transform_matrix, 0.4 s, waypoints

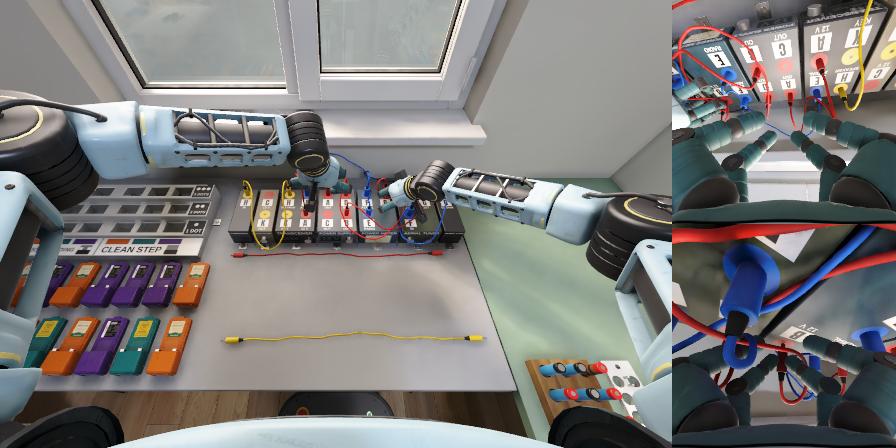R 649 -156 78, 55 25 -79, -50 86 -8, 32, tips 19 -24 109, 19 24 109, -19 8 130, -19 -14 133. L 576 27 197, 47 -9 -88, 17 98 -1, 32, tips 19 24 109, 19 -24 109, -19 -16 131, -19 16 131. Base. Head 0 53. Camera 128 0 636, 60 0 -80, 0 -100 0
right matrix: -0.665 -0.501 0.554 0.649 -0.442 0.862 0.248 -0.156 -0.602 -0.080 -0.794 0.078; gripper: 0.032; thumb: 0.019 -0.024 0.109; index: 0.019 0.024 0.109; middle: -0.019 0.008 0.130; ring: -0.019 -0.014 0.133
left matrix: -0.865 0.174 0.471 0.576 0.147 0.985 -0.094 0.027 -0.481 -0.012 -0.877 0.197; gripper: 0.032; thumb: 0.019 0.024 0.109; index: 0.019 -0.024 0.109; middle: -0.019 -0.016 0.131; ring: -0.019 0.016 0.131
base: 0.000 0.000 0.000
head: 0.001 0.925

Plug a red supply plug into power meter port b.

right matrix: -0.667 -0.500 0.552 0.650 -0.442 0.862 0.248 -0.155 -0.600 -0.079 -0.796 0.080; middle: -0.020 0.002 0.128; ring: -0.024 -0.007 0.130
left matrix: -0.864 0.174 0.472 0.576 0.147 0.985 -0.094 0.026 -0.481 -0.012 -0.877 0.197; middle: -0.019 -0.015 0.131; ring: -0.019 0.016 0.130
